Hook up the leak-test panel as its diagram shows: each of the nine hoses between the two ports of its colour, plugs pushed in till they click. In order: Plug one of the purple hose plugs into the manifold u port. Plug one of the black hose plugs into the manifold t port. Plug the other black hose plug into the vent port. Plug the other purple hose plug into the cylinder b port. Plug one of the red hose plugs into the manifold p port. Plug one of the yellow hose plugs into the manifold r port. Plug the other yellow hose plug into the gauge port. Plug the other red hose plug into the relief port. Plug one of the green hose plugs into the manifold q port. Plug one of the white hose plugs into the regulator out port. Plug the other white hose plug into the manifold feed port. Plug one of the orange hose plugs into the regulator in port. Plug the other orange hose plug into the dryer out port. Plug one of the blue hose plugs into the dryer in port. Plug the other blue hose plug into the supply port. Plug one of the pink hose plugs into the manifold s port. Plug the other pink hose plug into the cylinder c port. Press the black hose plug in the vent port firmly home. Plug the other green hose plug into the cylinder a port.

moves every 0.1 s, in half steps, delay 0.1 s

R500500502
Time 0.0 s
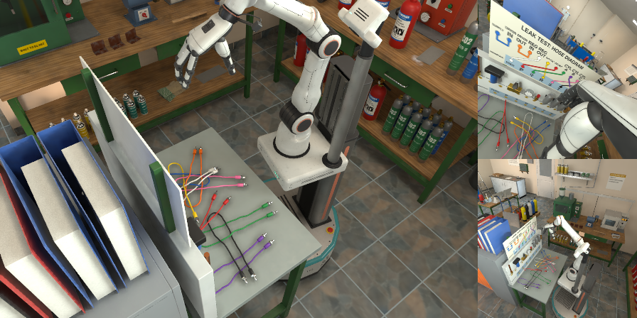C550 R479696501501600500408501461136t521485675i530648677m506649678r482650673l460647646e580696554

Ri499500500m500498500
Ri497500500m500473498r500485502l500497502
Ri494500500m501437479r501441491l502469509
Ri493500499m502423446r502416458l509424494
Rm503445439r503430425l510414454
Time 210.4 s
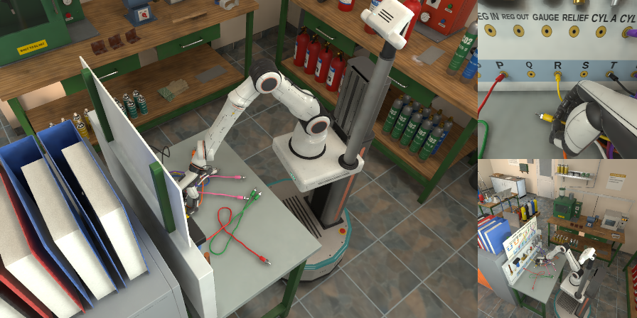C550 R451853466516583447405500470000t524555656i526576658m509561605r486557594l470555584e528717530

Rt501510494i502490494m500500496r500500496l500501497
Rt502515492i503485491m500499495l501500496
Rt502516492i503485491m500500495r500500496l501501496
Rm500500495r500500496l501501496
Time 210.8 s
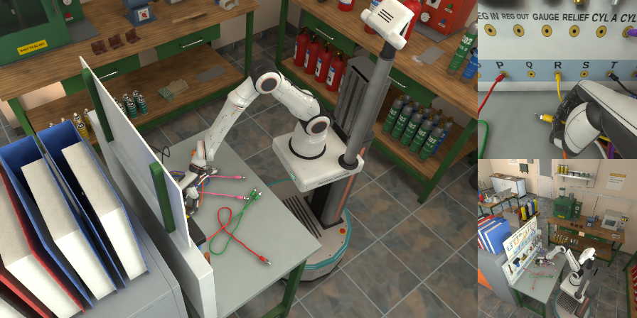C550 R451853466517583447405500470000t524556655i526575657m509561601r486557590l470556581e527717530

Rm500500495r500501496
Rm500500496r500501496l500501497
Rm500500496r500501496l500501497
Rm500500496r500501496l500501497
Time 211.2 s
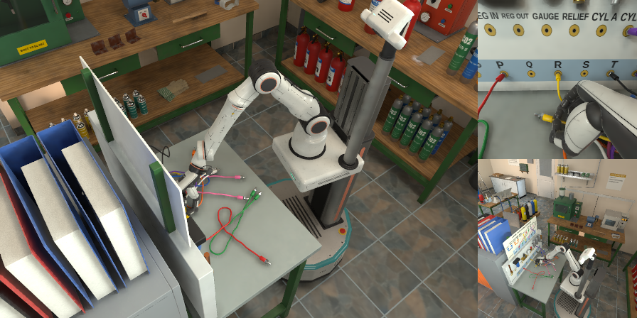C550 R451853466517583447405500470000t525556655i527575657m509561595r486558586l470558577e527718530

Rm500500496r500501496l500501497
Rm500501497r500501497l500501497
Rm500502498r500501497
R502494500m500502498r499502498
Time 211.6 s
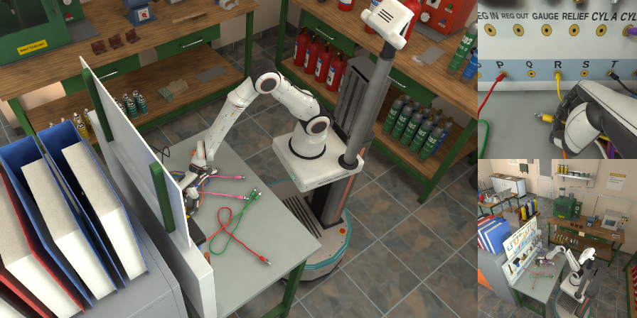C550 R451853466517583447405500470000t525556655i527575657m509562591r486559581l469559573e527718530

R502480500l500500499
R502466500r499502499
R502462500
R500470500
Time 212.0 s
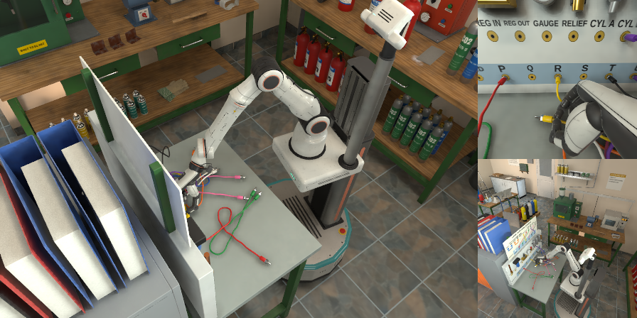C550 R451849466517583447405500470000t525556655i527575657m509564589r485561579l469559572e529716531

R500484500
hold
hold
hold
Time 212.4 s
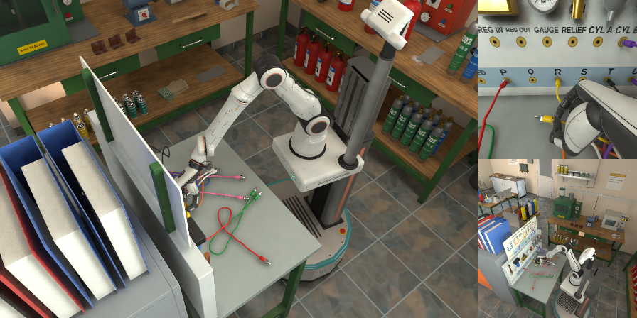C550 R451847466517583447405501470000t525556655i527575657m509564589r485561579l468559572e532714532

hold
R502492500
R509476505
R517460510
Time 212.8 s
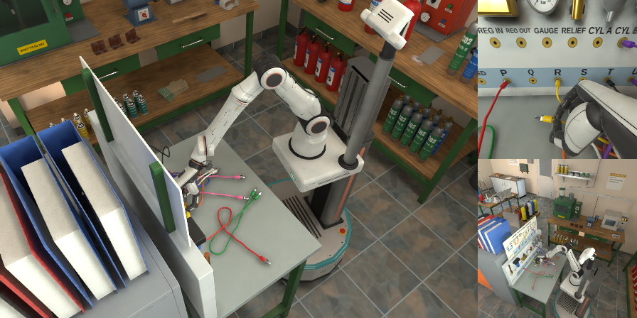C550 R452846466517583447405501470000t525556655i527575657m509564589r485561579l468559572e532714532

R519456513499510496500
R517462512497522490500
R513470508496528485500
R510478503496528485500
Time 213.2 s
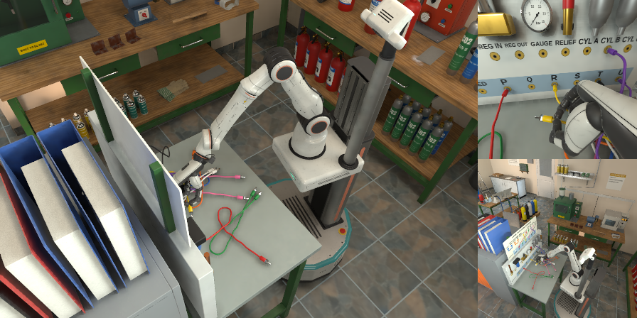C550 R455837469515581444402505481000t525556655i527575657m509564589r485561579l468559572e540708534

R508482503496528485500
R508480503494530485500
R508478501494530487500
R508480501497528490500
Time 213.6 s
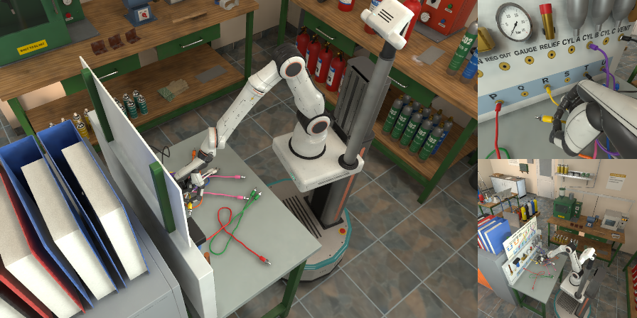C550 R456832469510577437401516503000t524556655i527575657m509564589r485561579l468559572e547704534

R506480499507520495500
R506476497518510502500
R506478497525502509500
R504482497528496514500
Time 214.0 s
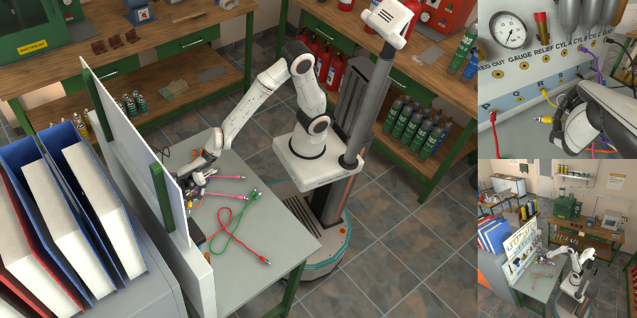C550 R457828469503581442403516517000t525556655i527575657m509564589r485561579l468559572e555701534

R503484496528492514500
R503484496529492512500
R504480497527500512500
R507476495523508511500
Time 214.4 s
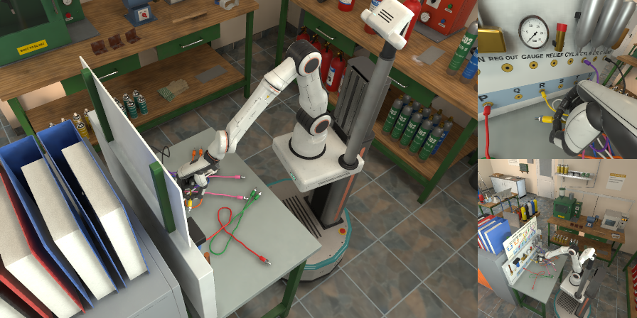C550 R457825469497592460401503515000t525556655i527575657m509564589r485561579l468559572e560699533

R507474495509518507500
R507474495497528504500
R506476497492534503500
R506478497490534503500
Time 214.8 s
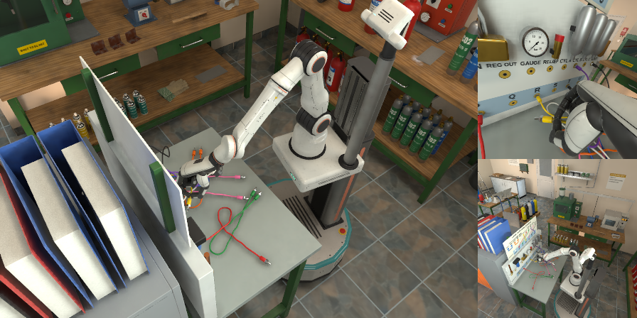C550 R457820468486593466405497531000t525556655i527575657m509564589r485561579l468559572e564698532

R506478497490534503500
R506476497489532505500
R507476495489532505500
R505476495489534505500
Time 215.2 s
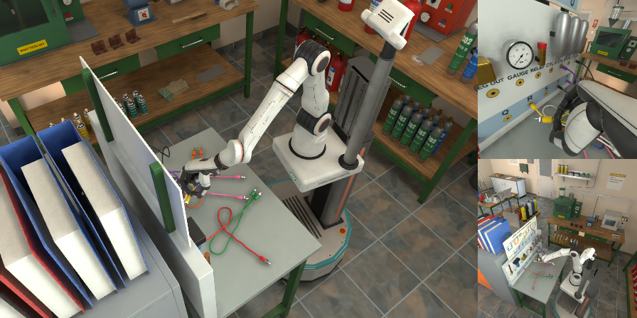C550 R458815467474589464416498555000t525556655i527575657m509564589r485561579l468559572e567698531

R505476495491532507500
R503476494491532509500
R499476492489532509500
R494478487489528509500
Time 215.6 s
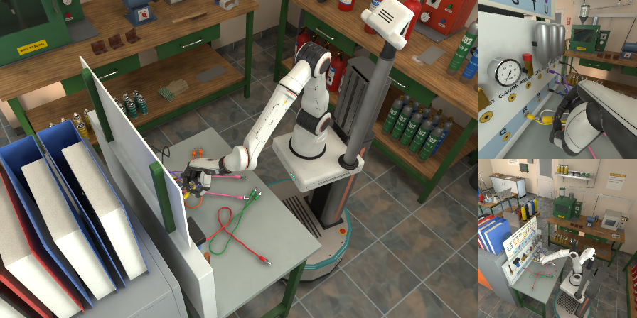C550 R458809466459584465433498574000t525556655i527575657m509564589r485561579l468559572e568698529

R482482480491522507500
R469486472493514505500
R463496471
R463502475
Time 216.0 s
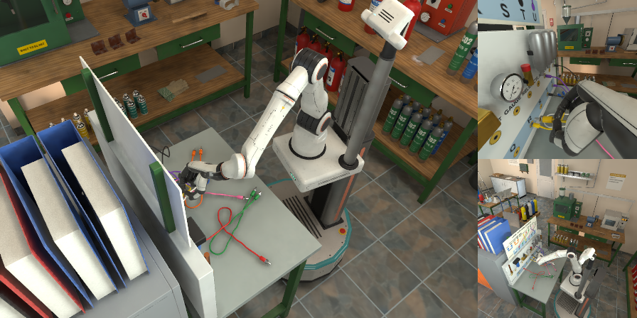C550 R452805460450580466444500583000t525556655i527576657m509564589r485561579l468559572e564700523

R465504477
R468504480500500502500
R483500490
R496498497
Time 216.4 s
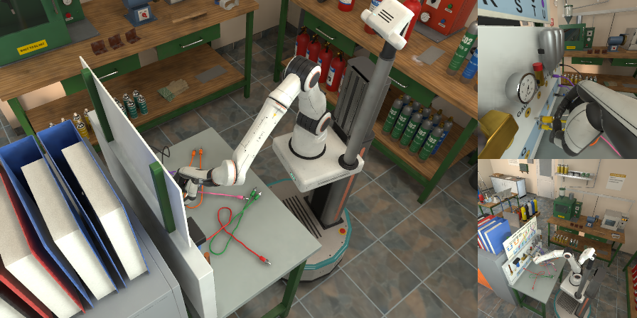C550 R445807455450580467444500583000t525556655i527576657m509564589r485561579l468559572e558704517

hold
hold
hold
hold
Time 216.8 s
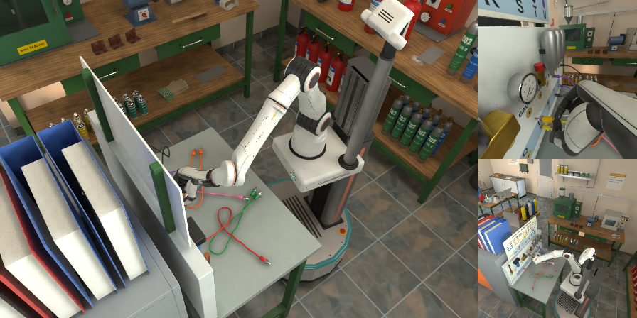C550 R445807455450580467444500583000t525556655i527576657m509564589r485561579l468559572e558704517

R496492499500508500500
R489486494500514500500
R487486490500514500500
R489488492500512500500
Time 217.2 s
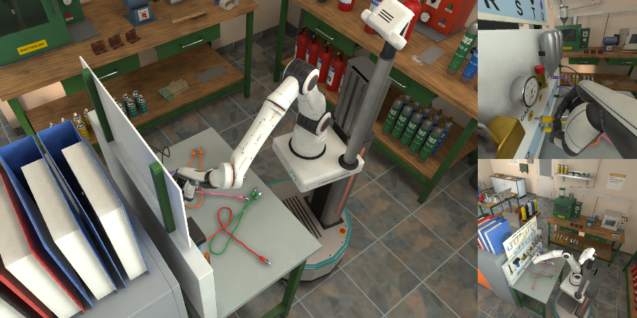C550 R443805454448580470450500586000t525556655i527576658m509564589r485561579l468559572e556705515

R491492495500508500500
R492494497
R494498497
R494498497
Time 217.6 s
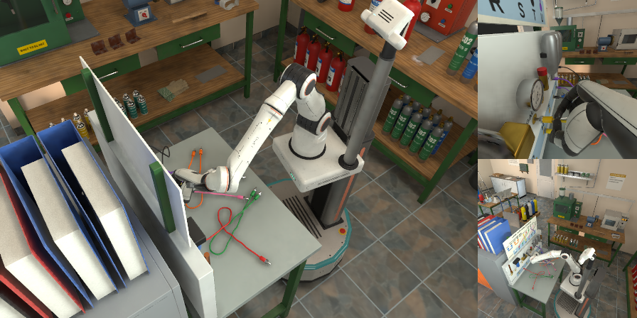C550 R441804452447580473454500589000t525556655i527576657m509564589r485561579l468559572e554708512

hold
hold
hold
hold
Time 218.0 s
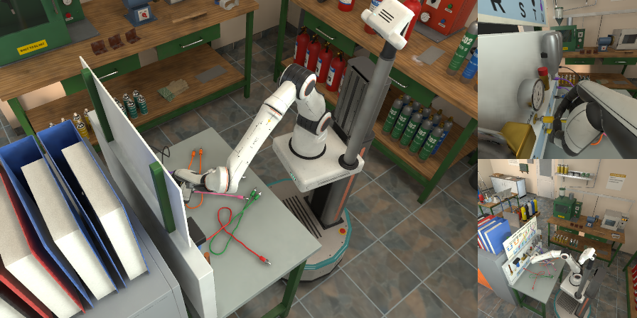C550 R441804452447580473454500589000t525556655i527576657m509564589r485561579l468559572e554708511

hold
hold
R503496504
R507496507
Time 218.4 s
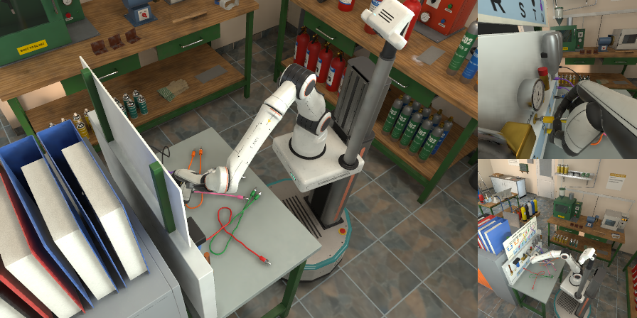C550 R441804452446580472454500589000t525556655i527576657m509564589r485561579l468559572e554708511

R505496507
R503498504
hold
hold
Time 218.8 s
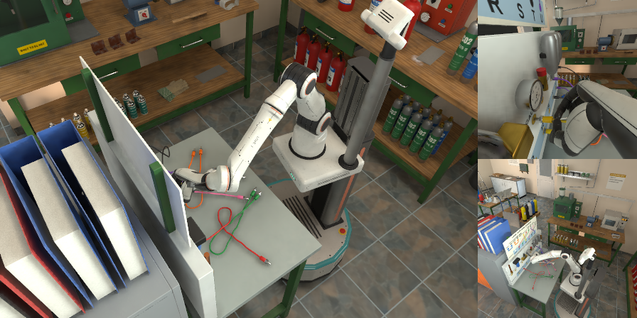C550 R441804453446580472454500589000t525556655i527576657m509564589r485561579l468559572e555707512

hold
R502496502
R500496500
R498496500
R498498500
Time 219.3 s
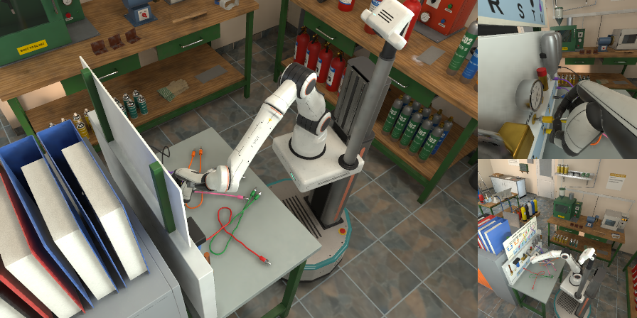C550 R441804453447580472454500589000t525556655i527576657m509564589r485561579l468559572e554707512

R496498499
R496496499
R498496500
hold
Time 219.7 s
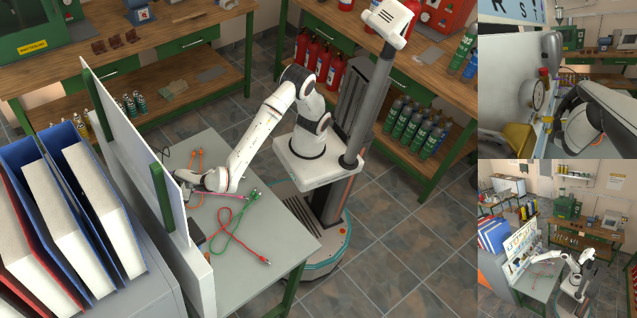C550 R440804452447580473454500589000t525556655i527576657m509564589r485561579l468559572e554708511

hold
hold
hold
R500500500498492502500
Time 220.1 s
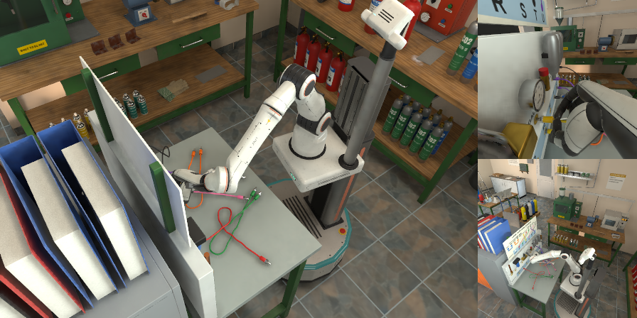C550 R440804452447580472454500589000t525556655i527576657m509564589r485561579l468559572e554708511

R498504500497484506500t503520488i504480487
R498504500495482505500t503521487i504479486
R498506498495482505500
Rt504522487
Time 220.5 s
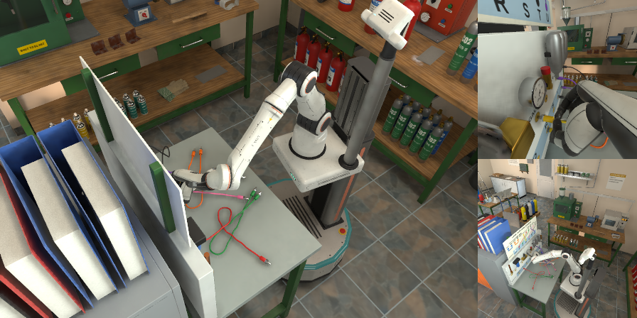C550 R440805451447578466445500584000t524556655i526575657m509564589r485561579l468559572e555706514

hold
R498498500500500500500
hold
hold
R496498499498500502500
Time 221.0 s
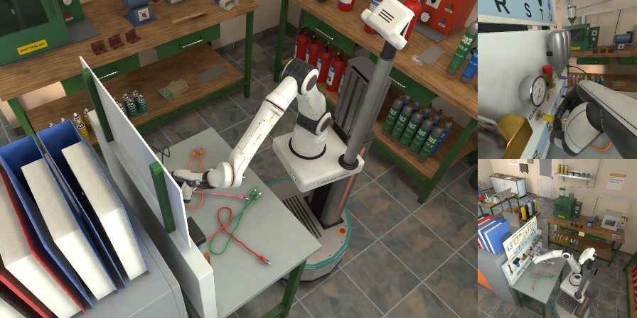C550 R440806451448577463442500581000t524556655i526575657m509564589r485561579l468559572e556706515

R494498501496500503500
R492498499497500504500
R490498497
R490500497500500502500
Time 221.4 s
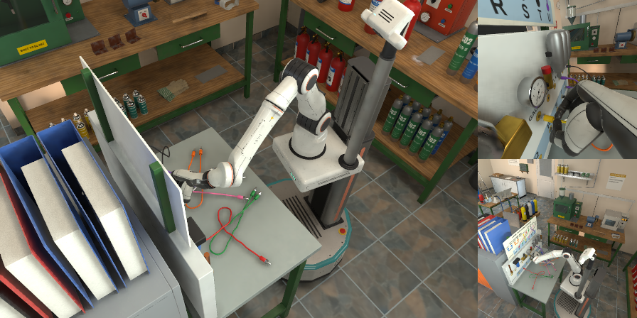C550 R439806451446575461441500581000t524556655i526575657m509564589r485561579l468559572e556706515

R491496495
R489496492
R487498490
R485498490
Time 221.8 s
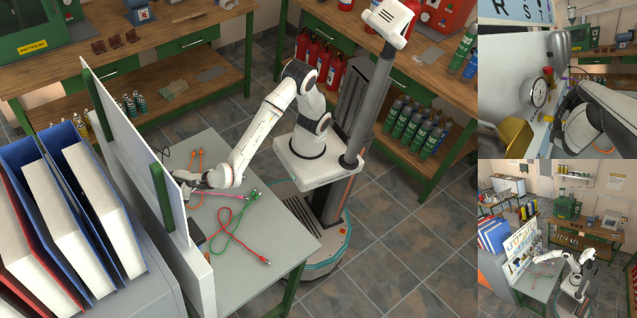C550 R438806450446574461441500581000t524556655i526575657m509564589r485561579l468559572e555706515

R485498488
R487498490
R485496488
hold
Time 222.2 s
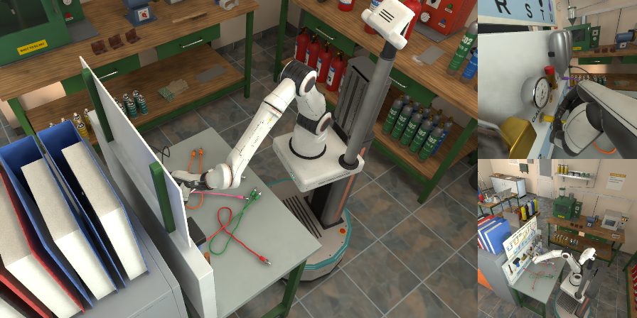C550 R437806450446574461441499581000t524556655i526575657m509564589r485561579l468559572e554707514

hold
R493496493
R498498498
R502498502
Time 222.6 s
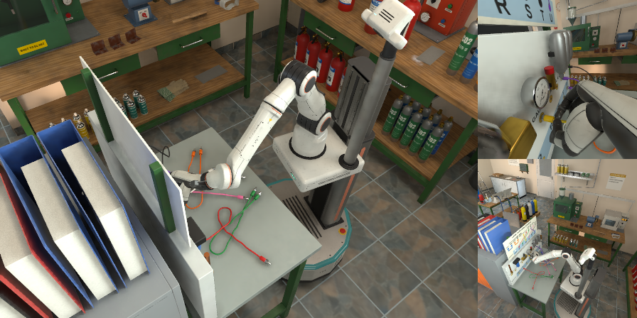C550 R437806450445574461441500581000t524556655i526575657m509564589r485561579l468559572e554707514

R505498505
hold
hold
hold
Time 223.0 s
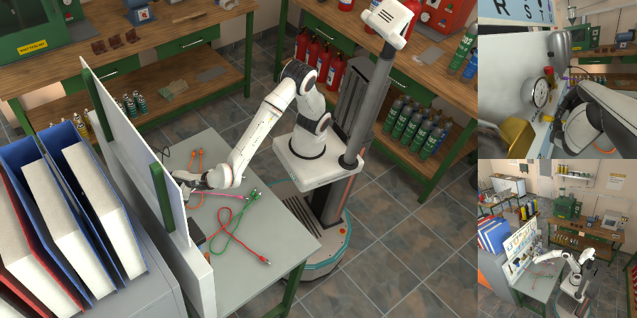C550 R438806450446574461441500581000t524556655i526575657m509564589r485561579l468559572e555706515

R504498503
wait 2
Rt504521488
R502498502t503514492i503487491m500500503r500499502l501499502
Rt501499497i500502497m500498510r500499506l501498505
Rt500489499i498513499m499499511r501495510l502496509
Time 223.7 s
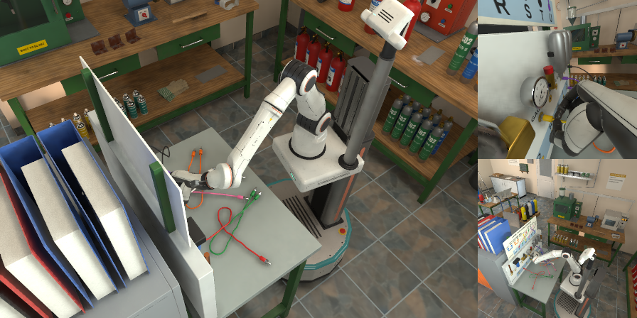C550 R438806450446574461441500581000t525556655i528576657m509563591r485560581l469559573e555706515

Rt500486500i497515500m499500509r500497511l501497509
Ri498512501m500500503r500499507
Rt500495501i499504501m500500503r500500503
Rt500500501m500500503r500500502l500500502
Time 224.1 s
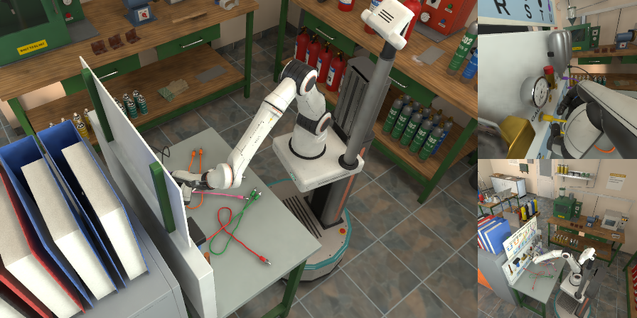C550 R438806450446574461441500581012t525543654i525591656m509562601r486557592l470555583e555706515

R503496504i500499500m500500503
R515480512t500501500m500500503
R529462522l501500500
R546452536
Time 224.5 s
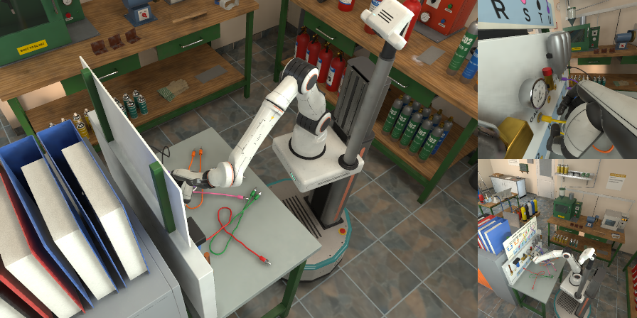C550 R440803451446574461441500581011t525544655i525591657m509562605r486557594l469555585e556705516

R561456544
R573464546500492498500
R579476541502482498500
R576494524504472499500
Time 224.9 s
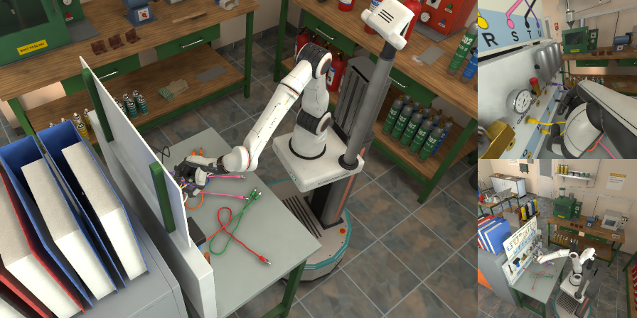C550 R454795460447574459438500578011t525544655i525591657m509562605r486557594l470555585e568698528

R562512502504466499500
R550522486504464499500
R543524479502464498500
R541526477502464498500
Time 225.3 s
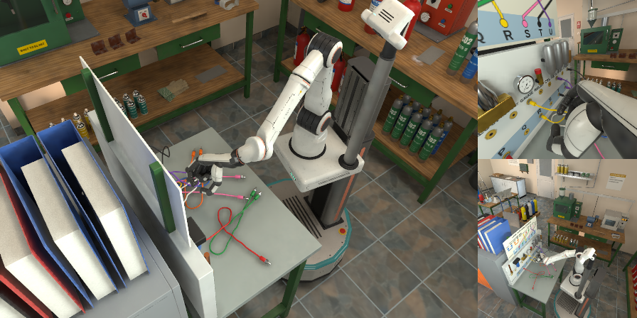C550 R467797459459576449420497560011t525544655i525591657m509562605r486557594l470555585e578695539

R541526477502464498500
R542524475502464498500
R539524477502464498500
R537522479502468498500
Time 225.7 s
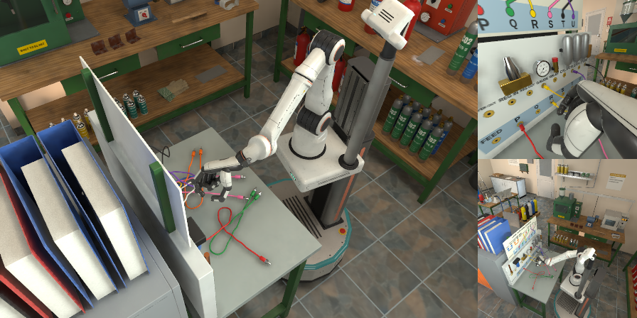C550 R477803453474577442407497537011t525544655i525591657m509562605r486557594l470555585e581695542

R533518482502472500500
R530516484502474500500
R526514487500476498500
R522512489500480498500
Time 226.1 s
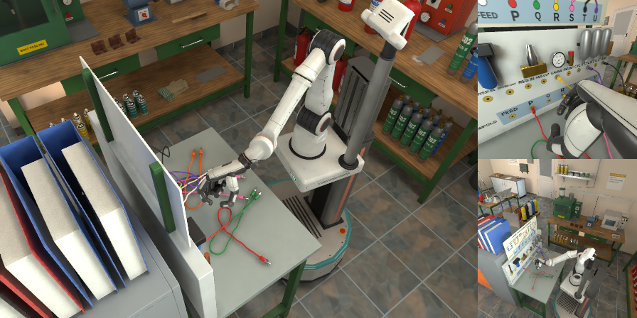C550 R485808448487579440401496516011t525544655i525591657m509562605r486557594l470555585e581695543

R520512488500484500500
R517510490500484500500
R517508490500484498500
R515506492500486500500
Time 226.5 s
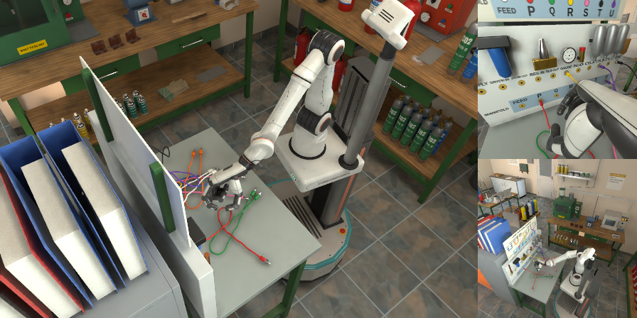C550 R490811446496579439400497503011t525544655i525591657m509562605r486557594l470555585e580695542

R515508492500488500500
R515508492500488500500
R515508490500488500500
R515508490500486498500
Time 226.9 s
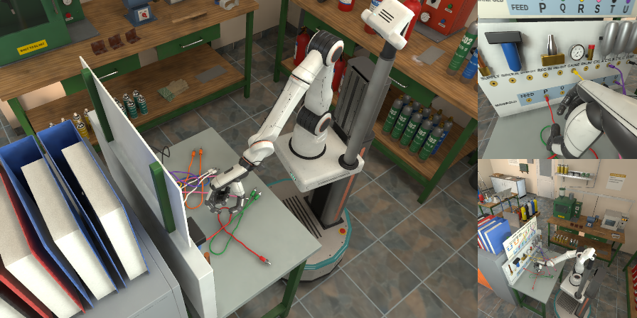C550 R493813444501580440400496493011t525544655i525591657m509562605r486557594l470555585e579695541

R517508492502486498500
R517508492502486500500
R520510488500484500500
R520512486500482500500
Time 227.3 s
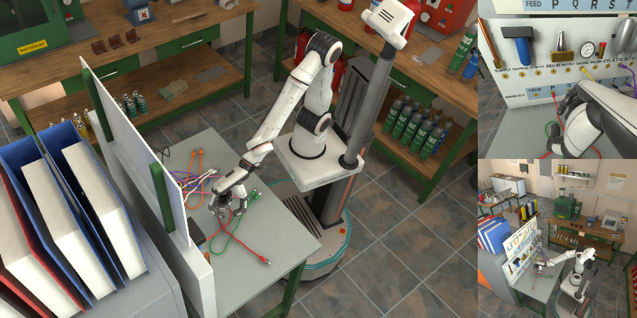C550 R497815441508581441402497483011t525544655i525591657m509562605r486557594l470555585e578695540

R522512487502480500500
R528516484502476498500
R533518480502472498500
R535522478502468498500
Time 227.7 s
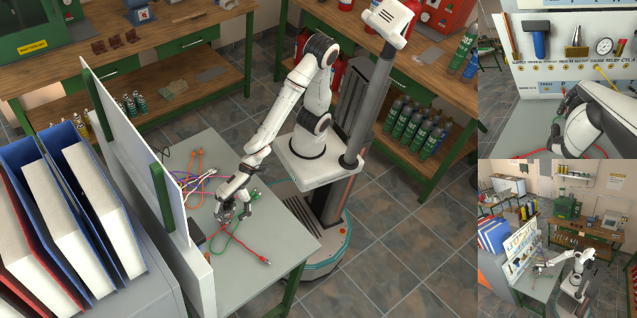C550 R503819438518582445406498467011t525544655i525591657m509562605r486557594l470555585e575696538

R540526475502464500500
R542526473502464500500
R546528472502466498500
R548540470502470498500
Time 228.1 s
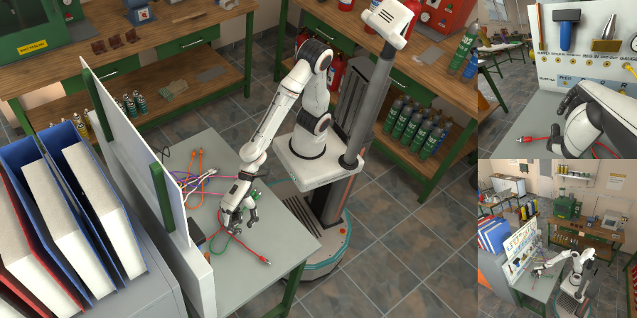C550 R513825432531583454418499443011t525544655i525591657m509562605r486557594l470555585e569697532

R549552468500476498500
R538560473498486500500
R522560483
R513556490
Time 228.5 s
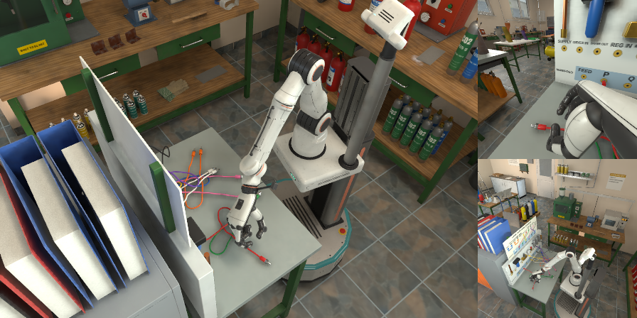C550 R522837426538583460427500432011t525544655i525590657m509562605r486557594l470555585e561701523

R507544493
R504522499
R502506502500502500500
hold
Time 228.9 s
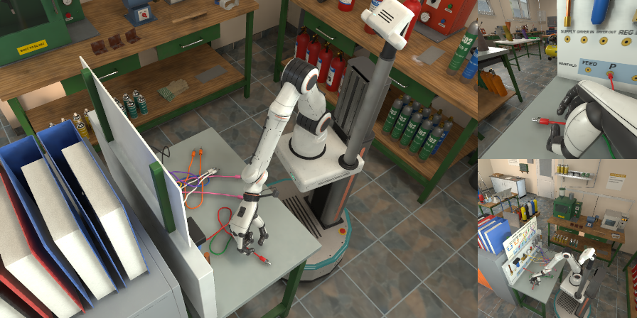C550 R524845425538583459427500432011t525544655i525590657m509562605r486557594l470555585e556705516

hold
hold
R505508491500498500500t500502500i501497500
R509518481500496500500t500504500i501495500
R509522481500496500500
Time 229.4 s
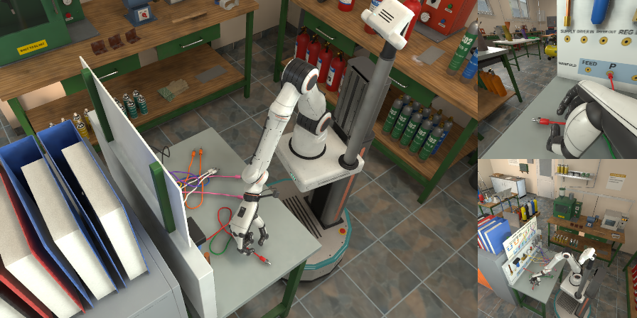C550 R524845424539583459427500432011t525544655i525590657m509562605r486557594l470555585e556706515

R506520487t500501499i500498499
R505518495t501507496i501492496m500500497r500501497l500501498
R502514498t500498500i500499500m499500500r500501500l500501500
R502514500t500505498i501493498m500500498r500500498l500500499
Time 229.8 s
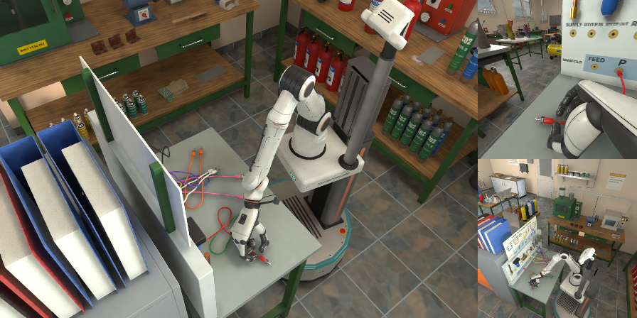C550 R526850420540583460428501430004t525548653i526585655m509562605r486557593l470555584e553709510

R502514500t499498502i499503502m500500502r500500502l500500501
R502508502
hold
hold
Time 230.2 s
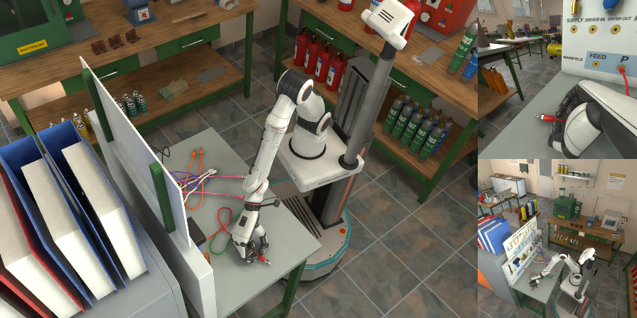C550 R526854420539583460428501430002t525549654i526584656m509562605r486557593l469556584e551711508

R500498502
hold
Rt500505500i500496500
Rt500506500i500495500
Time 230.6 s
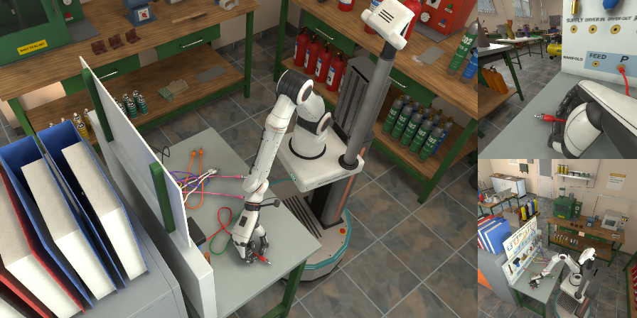C550 R526854420539583460428500430004t524549654i525585656m509562606r486557594l469556584e551711508

hold
Rt500503500i501495500
Rt500502500i501495500
Rt500503500i501495500
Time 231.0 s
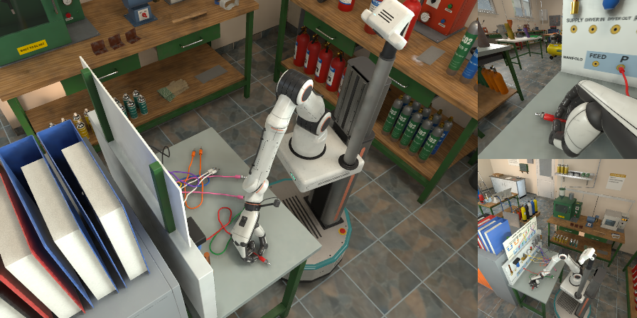C550 R526854420539583460428500430000t524554654i526580657m509562605r486557594l469556584e551711508

Rt500498500i500495499
Ri500494499
hold
Ri501494499
